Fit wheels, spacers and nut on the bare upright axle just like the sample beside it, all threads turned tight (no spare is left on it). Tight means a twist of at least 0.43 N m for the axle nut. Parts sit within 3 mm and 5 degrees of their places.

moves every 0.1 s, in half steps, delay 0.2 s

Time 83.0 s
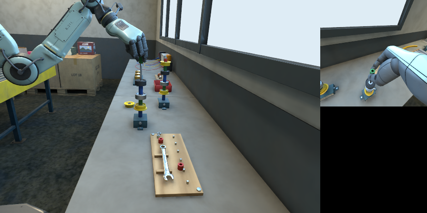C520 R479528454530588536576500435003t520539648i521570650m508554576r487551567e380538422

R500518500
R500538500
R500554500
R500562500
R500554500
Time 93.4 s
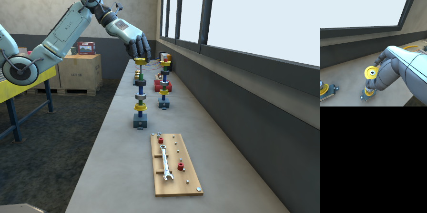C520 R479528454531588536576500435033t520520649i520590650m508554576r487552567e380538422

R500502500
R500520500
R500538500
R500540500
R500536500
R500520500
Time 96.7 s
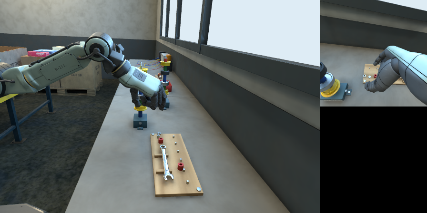C520 R492567418508590542598501480045t519512649i519600650m508552589r487548580e375543400

R539562459503482497500
R528548470503486499500
R519532479503492499500
R510516491
R503502499
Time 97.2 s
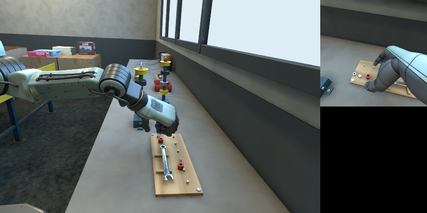C520 R502584407500588547600501498045t519512649i519600650m508552589r487548580e386538392

hold
hold
hold
R500508504t500501500i500499500
R499514508t500505500i500496500
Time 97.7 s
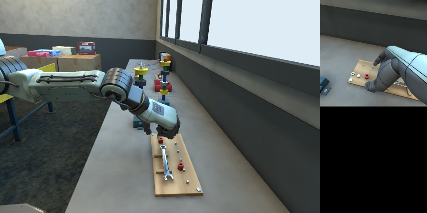C520 R503585406501588547600500498045t519512649i519600650m508552589r487548580e387537391

R500518511i500495500
R500520511t500505500i500495500
R500522511t500504500i500495500
R500522511t500504500i500495500
R500520511t500504500i500495500
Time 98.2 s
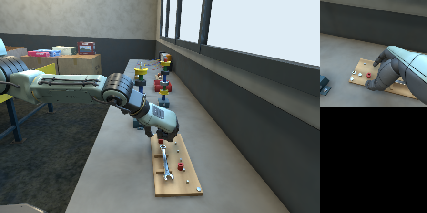C520 R503589409501588547600500498037t520517649i519595650m508552589r487548580e387537392

R501516509t500504500i500495500
R499512508t500504500i500495500
R500508506t500504500i500495500
R499506504t500504500i500495500
R499504502t500504500i500494500
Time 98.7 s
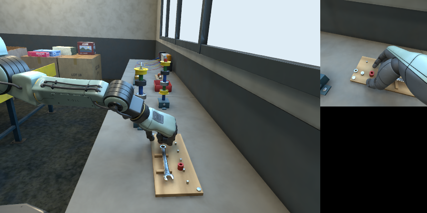C520 R503594411501588547600500498027t519523649i520587650m508552589r487548580e387537393

Rt500504500i501494500
Rt500505500i501494500
Rt500505500i501494500
Rt499505500i500494500
Rt499505500i500494500
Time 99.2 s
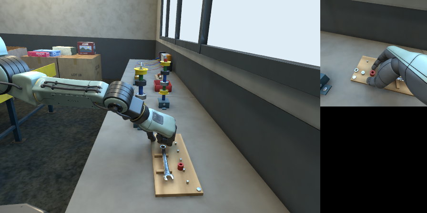C520 R503595412501588547600500498017t520529649i521578650m508552589r487548580e387537393

Rt499506500i500494500
Rt500506500i501494500
Rt500506500i501494500
Rt499504500
Rt500506498i501495498r500500499
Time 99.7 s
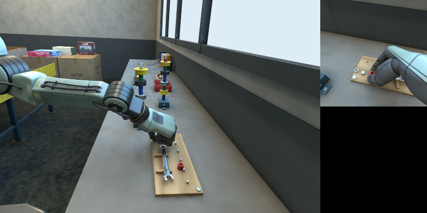C520 R503594412501588547600500498006t520535649i521569651m508552589r487548580e387537393

Rt500510497i501491497m500500497r500500497
Rt501513496i502488495m500500496r500500496
Rm500500496r500500496
Rt500513497i502488496m500500496r500500497
Rm500500496r500500497
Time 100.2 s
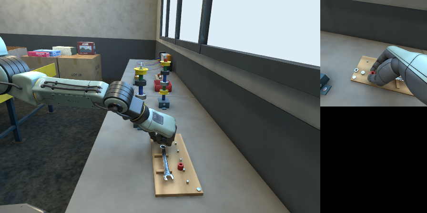C520 R503595412501588547600500498000t520542648i523562648m508552586r487549576e387537393

Rm500500496r500500497
Rt499497501i499505502m500500507r500500506
Rt499501501i499502502
hold
Rt500497501i499507501
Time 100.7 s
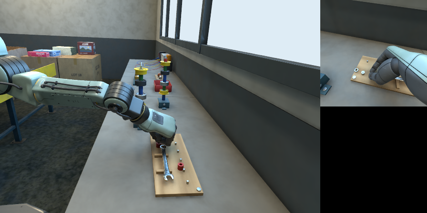C520 R503595412501588547600500498000t520544648i522563649m508552586r487548576e387537393

R500498500t500492501i499511500
R500492500t500487500i498514500
R500486500t500488500i498512500
R499478497t500490500i498511500
R501462487t500491500i499511500
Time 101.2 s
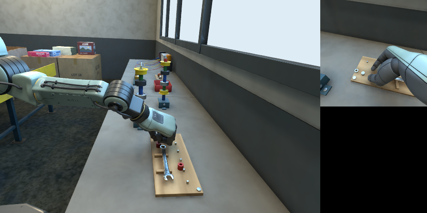C520 R503593412501588547600500498010t519535649i521576650m508552590r487549580e387537393

R500456478t500490500i499511500
R501466475t500492500i500508500
R500482478
R500494489
R501502498
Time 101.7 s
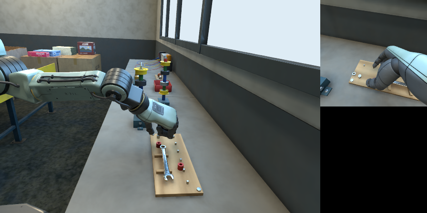C520 R503585407501588547600500498032t519521649i520591650m508552590r487549580e387537392

hold
R500502500
hold
R500500500
R499500502500502500500
R493500508500508500500
R485500516500516500500
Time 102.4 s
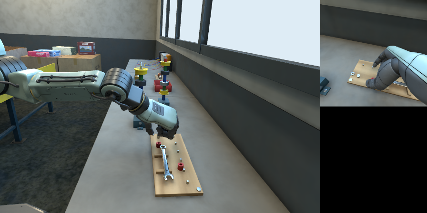C520 R503585406501588547600500498033t519520649i520592650m508552590r487549580e387537391

R479500522500524500500
R473500526500530500500
R472500530500532500500
R473500532500532500500
R473500531500532500500
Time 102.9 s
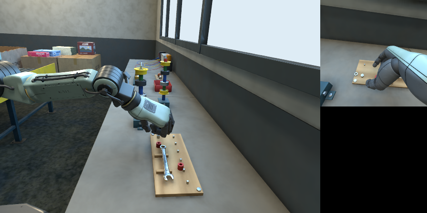C520 R499585410509588546598500480033t519520649i520592650m508552590r487549580e378542396

R472502530500532500500
R474502529500530500500
R477500526500528500500
R484500520500522500500
R491500514500514500500
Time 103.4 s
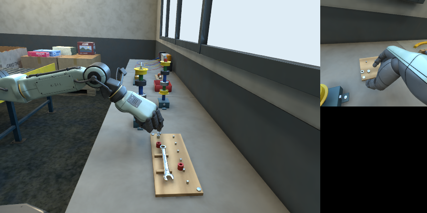C520 R492585419523588541587500451033t519520649i520592650m508552590r487549580e365547402

hold
R497500501
hold
R500500500
R503500499500498500500
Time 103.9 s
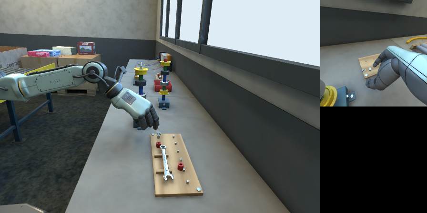C520 R489585421528588538581500441033t519520649i520592650m508552590r487549580e362548404

R505500491499492502500
R510500485501484503500
R516502476502476501500
R518500470500470500500
R518498468500466500500
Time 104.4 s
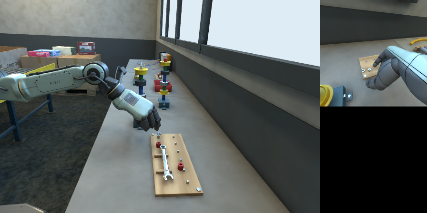C520 R491585419523588540586501449033t519520649i520592650m508552590r487549580e363547403

R520500471500466500500
R520500469501468498500
R520500469501468498500
R518500468500468500500
R520498469500468500500
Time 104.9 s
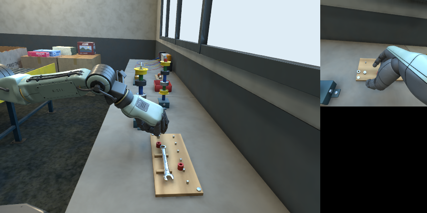C520 R495585411510588546598500478033t519520649i520592650m508552590r487549580e373544397

R520498469500466500500
R520500471500466500500
R520500471500468500500
R516500474498472499500
R512498481498480499500
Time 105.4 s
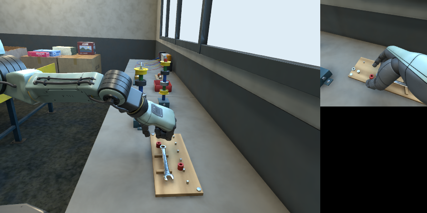C520 R500585403495588547599500511033t519520649i520592650m508552590r487549580e388536389

R509498488500488500500
hold
hold
R500500500500500500500
hold
